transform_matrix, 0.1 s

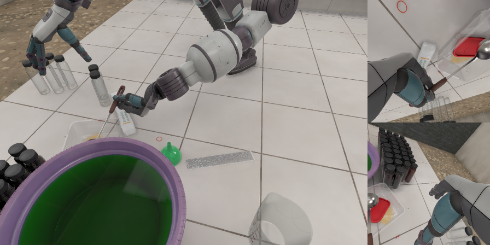R 824 117 283, 0 0 -100, 100 0 0, 119, tips 21 -14 152, 30 130 154, 6 130 155. L 703 197 124, 70 -72 -1, 13 11 99, 3, tips 22 -43 153, 29 -68 155, 6 -66 153. Camera 789 845 650, -34 -59 -73, -87 50 -1
right matrix: 0.000 1.000 0.000 0.824 1.000 0.000 0.000 0.117 0.000 0.000 -1.000 0.283; gripper: 0.119; thumb: 0.021 -0.014 0.152; index: 0.030 0.130 0.154; middle: 0.006 0.130 0.155
left matrix: 0.706 0.126 0.697 0.703 0.689 0.109 -0.717 0.197 -0.167 0.986 -0.010 0.124; gripper: 0.003; thumb: 0.022 -0.043 0.153; index: 0.029 -0.068 0.155; middle: 0.006 -0.066 0.153

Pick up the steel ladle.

left matrix: 0.708 0.116 0.696 0.689 0.688 0.109 -0.718 0.151 -0.159 0.987 -0.003 0.158; gripper: 0.000; thumb: 0.025 -0.063 0.147; index: 0.029 -0.052 0.149; middle: 0.006 -0.061 0.151
